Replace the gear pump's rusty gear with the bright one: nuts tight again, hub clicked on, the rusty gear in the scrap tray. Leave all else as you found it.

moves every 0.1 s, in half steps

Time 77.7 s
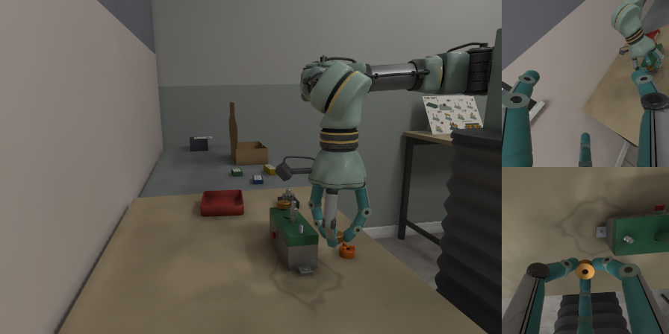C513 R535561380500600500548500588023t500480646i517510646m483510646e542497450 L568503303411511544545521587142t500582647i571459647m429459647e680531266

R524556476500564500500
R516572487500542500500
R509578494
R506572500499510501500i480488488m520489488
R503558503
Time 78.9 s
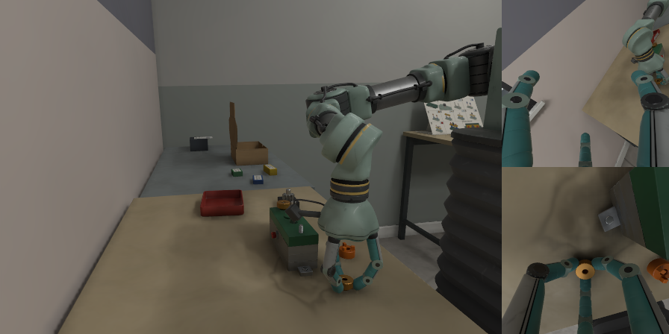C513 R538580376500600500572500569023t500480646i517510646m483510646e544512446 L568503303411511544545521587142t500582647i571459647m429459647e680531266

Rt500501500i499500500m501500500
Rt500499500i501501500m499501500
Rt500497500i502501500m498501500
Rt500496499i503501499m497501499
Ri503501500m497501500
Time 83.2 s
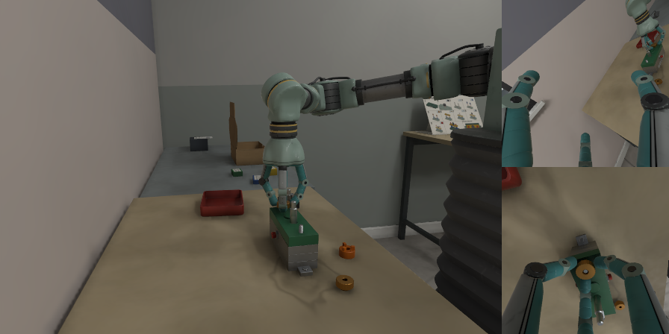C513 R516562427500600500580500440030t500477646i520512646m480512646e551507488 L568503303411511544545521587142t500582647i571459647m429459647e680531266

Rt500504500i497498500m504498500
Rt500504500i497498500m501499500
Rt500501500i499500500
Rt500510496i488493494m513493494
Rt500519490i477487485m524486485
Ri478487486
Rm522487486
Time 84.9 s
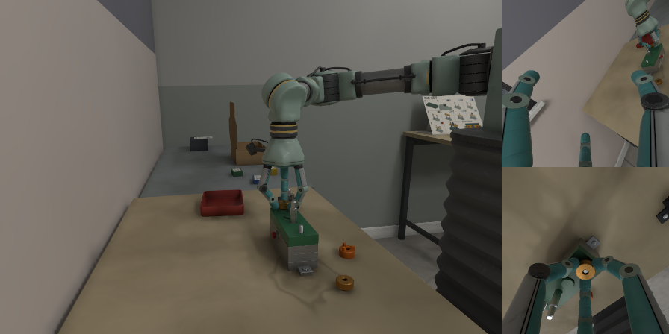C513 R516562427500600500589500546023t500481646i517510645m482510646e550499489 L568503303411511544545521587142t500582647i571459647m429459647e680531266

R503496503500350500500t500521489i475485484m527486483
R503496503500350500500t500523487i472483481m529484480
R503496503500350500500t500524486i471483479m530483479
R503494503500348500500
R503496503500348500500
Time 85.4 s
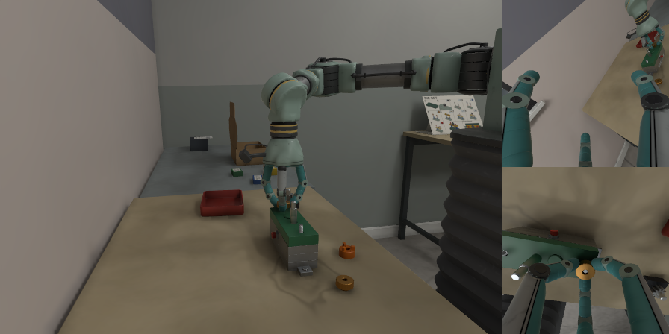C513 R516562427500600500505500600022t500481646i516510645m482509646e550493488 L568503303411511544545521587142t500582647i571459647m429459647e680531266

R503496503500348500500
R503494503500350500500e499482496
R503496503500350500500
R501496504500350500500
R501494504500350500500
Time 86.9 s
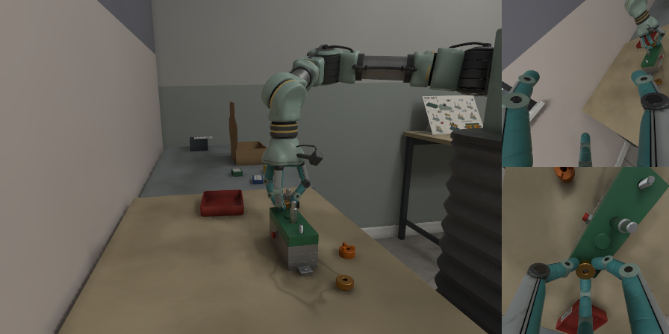C513 R516562427500600500402500481023t500481646i517509646m483510646e549485486 L568503303411511544545521587142t500582647i571459647m429459647e680531266

R500496503500510500500t500499500i500501500m498500500
R503496503500522500500t500498500i501502500m497501500
R503498503500550500500t500497499i502502499m497502499
R503498503500588500500i502502499m497502500
R503498503500618500500t500498499i502502500m498501500
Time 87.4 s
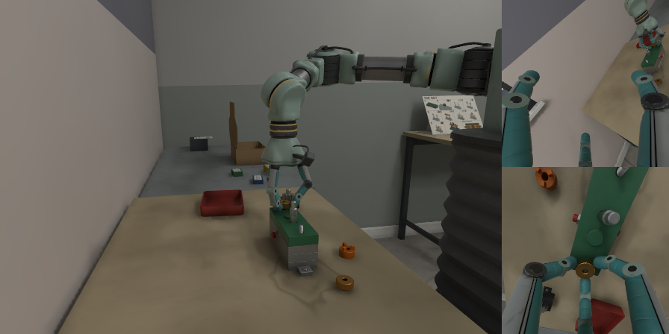C513 R516562427500600500401500512032t500476646i520512645m479512646e549485487 L568503303411511544545521587142t500582647i571459647m429459647e680531266

R503498503500636500500t500498500
R501498501499642501500t500498501i502501501m499501501
R501498501500646500500t500498501i502501501
R501498501500646500500m499501501
R503498503500646500500
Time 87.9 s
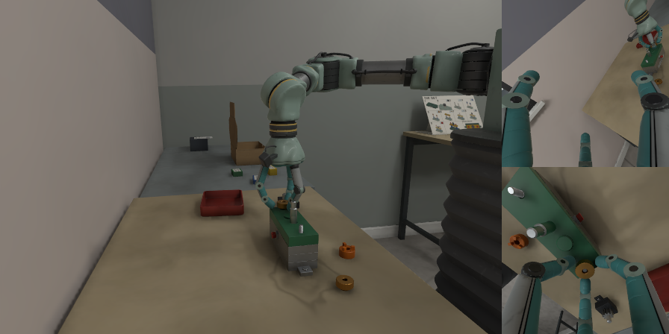C513 R516562427500600500455500589036t500474646i523513646m477513647e550490488 L568503303411511544545521587142t500582647i571459647m429459647e680531266

R503498503500646500500
R501496501501646501500
R501498501500646500500
R501498501500646500500
R503498503500646500500e500536497
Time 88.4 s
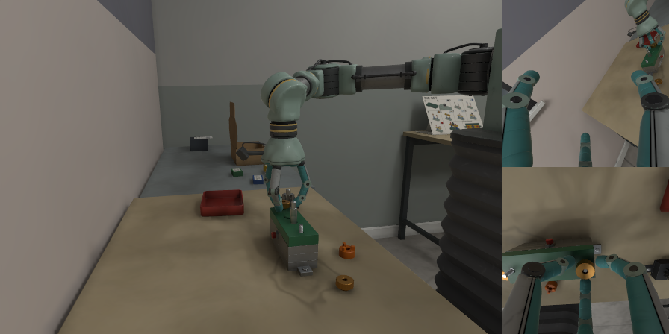C513 R516562427500600500551500586037t500474646i523513646m477513647e550494488 L568503303411511544545521587142t500582647i571459647m429459647e680531266

R503498503500646500500
R503498503500646500500
R503498503500646500500
R501498501500646500500
R501498501500646500500
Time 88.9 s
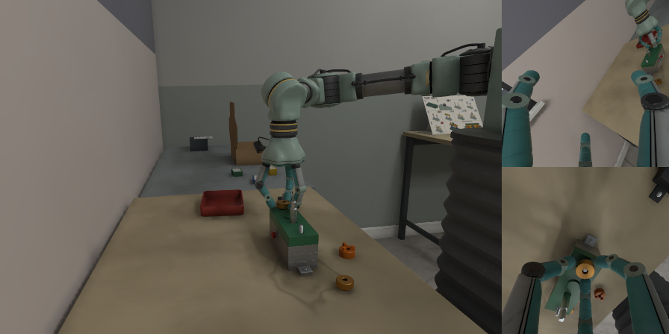C513 R516562427500600500600500503037t500474646i523513646m477513647e551501489 L568503303411511544545521587142t500582647i571459647m429459647e680531266

R501498501500646500500
R501498501500646500500
R501498501501646499500
R503498503501646499500
R501498501500646500500
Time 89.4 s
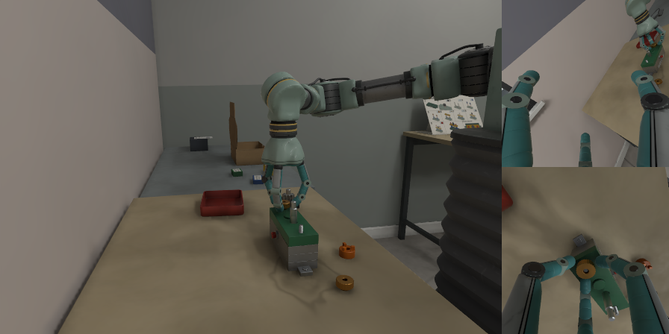C513 R516562427500600500556500417037t500474647i523513646m477513647e551507488 L568503303411511544545521587142t500582647i571459647m429459647e680531266

R503498503500646500500
R503498500500646500500
R501498501500646500500e500516492
R501498501500636500500
R503498503500618500500
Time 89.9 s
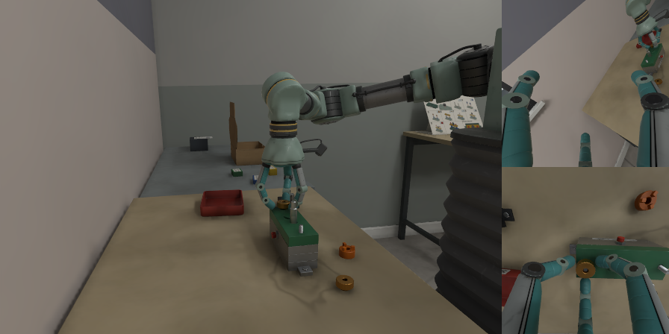C513 R516562427500600500462500408037t500474646i523513646m477513647e552512487 L568503303411511544545521587142t500582647i571459647m429459647e680531266

R503498503500588500500
R503498503500552500500
hold
hold
hold
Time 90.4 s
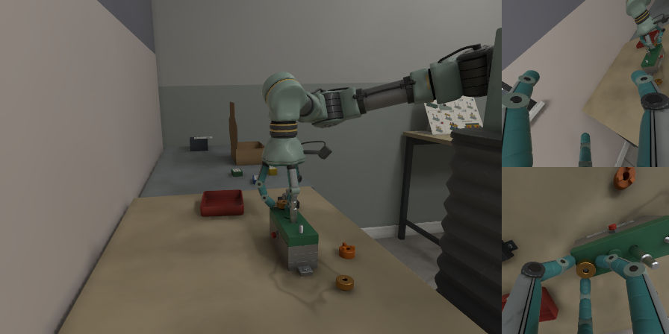C513 R516562427500600500436500423037t500474647i523513646m477513647e552514487 L568503303411511544545521587142t500582647i571459647m429459647e680531266

hold
Rt500504500i497498500m504498500
R501498501500498500500t500505500i496498500m505497500
R501498501500496500500t500505500i496498500m505497500
Rt500505500i496498500m505497500
R501498501500496500500t500502500i496497500m505497500
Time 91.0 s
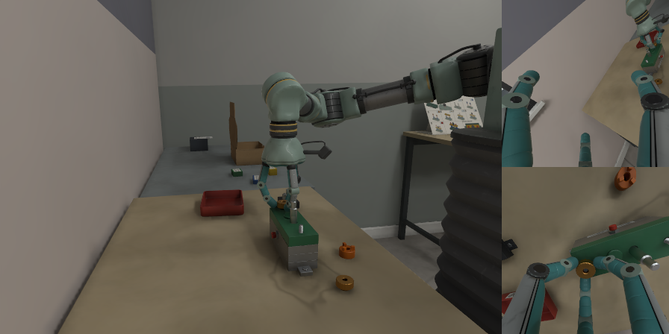C513 R516562427500600500437500422027t500479647i519511647m482510647e552514486 L568503303411511544545521587142t500582647i571459647m429459647e680531266

R501498501500494500500t500503498i495497498m505497497
R501498501500482500500t500510495i488493493m513493492
R503498503500466500500t500516492i480488488m521489487
R503496503500430500500t500517492i480488488m522488487
R503496503499396501500
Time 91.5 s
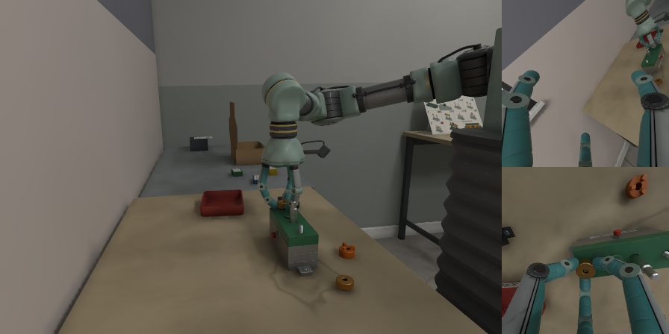C513 R516562427500600500457500410023t500480646i517510646m483509646e552513487 L568503303411511544545521587142t500582647i571459647m429459647e680531266

R501496501499372501500
R503496503499360501500
R503496503500356500500
R503496503500354500500
R503496503500354500500
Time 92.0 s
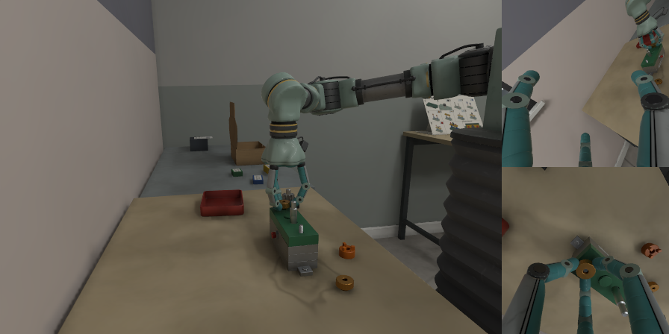C513 R516562427500600500549500413023t500481646i517511646m483509646e551506488 L568503303411511544545521587142t500582647i571459647m429459647e680531266

R503496503500354500500
R503496503500354500500
R503496503500354500500
R503496503500356500500
R503496503500356500500
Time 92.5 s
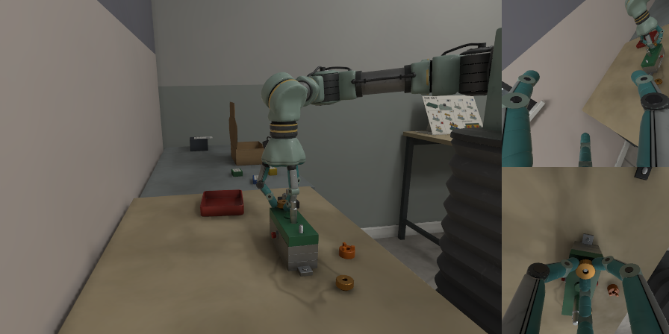C513 R516562427500600500600500495023t500480646i517510646m483509646e550499488 L568503303411511544545521587142t500582647i571459647m429459647e680531266

R501496504500354500500
R501496504500354500500
R501496504499354499500
R501496504499354499500
R501496504500354500500
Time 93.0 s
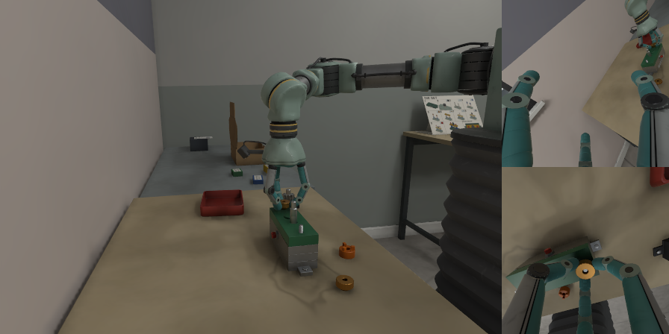C513 R516562427501600500558500581023t500480646i517510646m483509646e550493488 L568503303411511544545521587142t500582647i571459647m429459647e680531266

R500496503499354501500
R501496501499354501500
R500496503500354500500i481487489m522490488
R500496503500354500500
R500496503500354500500
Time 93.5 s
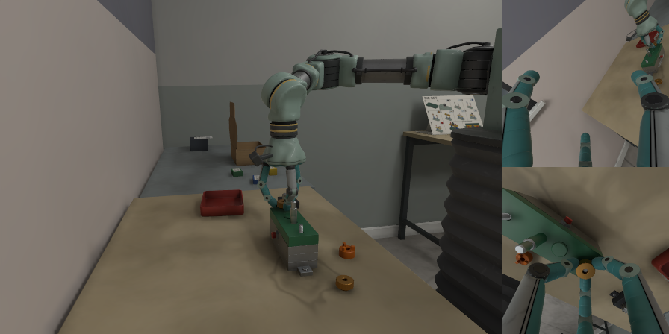C513 R516562427500600500463500593023t500480646i517510646m483510646e550488487 L568503303411511544545521587142t500582647i571459647m429459647e680531266

R500496503500354500500
R501496501499354501500
R501496501500354500500
R501496501500358500500
R501496501500372500500
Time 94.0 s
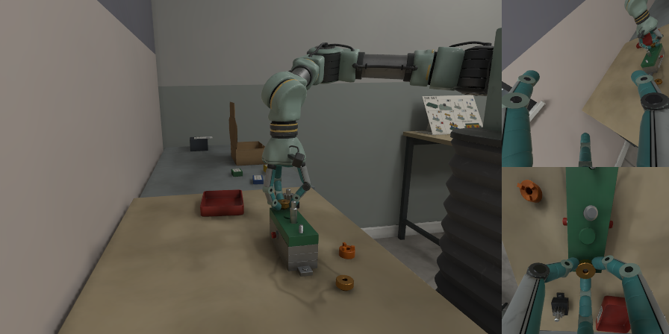C513 R516562427500600500402500519023t500480646i518510646m484510646e549484486 L568503303411511544545521587142t500582647i571459647m429459647e680531266

R501496501500394500500
R501496501500430500500i480488488m520488488
R501496501500462500500
hold
hold
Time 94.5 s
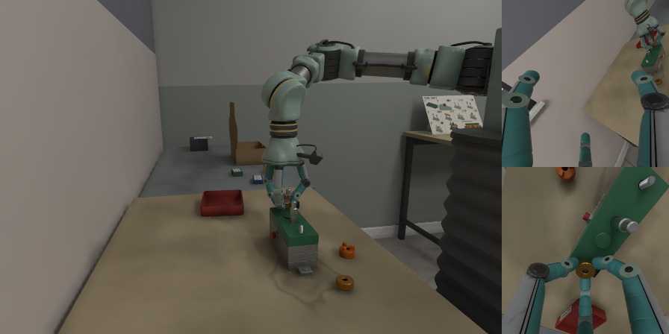C513 R516562427500600500402500480023t500480646i518510646m484509646e549482486 L568503303411511544545521587142t500582647i571459647m429459647e680531266

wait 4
R501494501
hold
hold
R503494500500502500500t500508497i489494495m511494495
R503494500500504500500t500501500i499500500m501500500
R503496500500516500500t500499500i501501500m499501500
R501496501500532500500t500498500i502501500m498501500
R501498501500570500500t500497499i503502499m497501499
